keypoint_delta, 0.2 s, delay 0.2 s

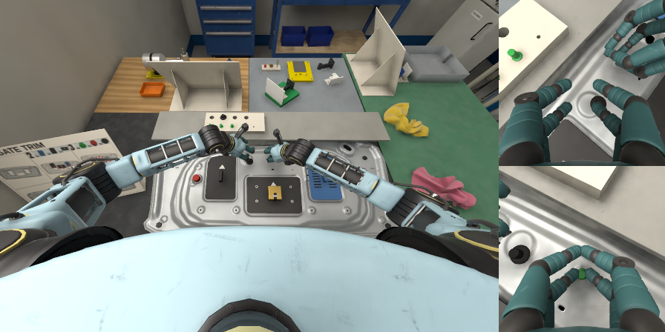R 98 630 372, -29 82 50, 86 0 51, 0, tips 19 -6 130, 19 5 130, -19 11 131, -19 -11 131. L -14 593 368, 44 82 37, 64 0 -77, 26, tips 18 22 131, 19 -21 131, -19 -22 131, -19 22 131. Base. Head 0 64. Camera 634, 0 90 43, 100 0 0

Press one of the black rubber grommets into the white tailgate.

R500503500501501499501501499t500506497i500490495m500486494r500514494 L437477561481503526458503514t500500500i500499500m500499500r500501500 B500500500
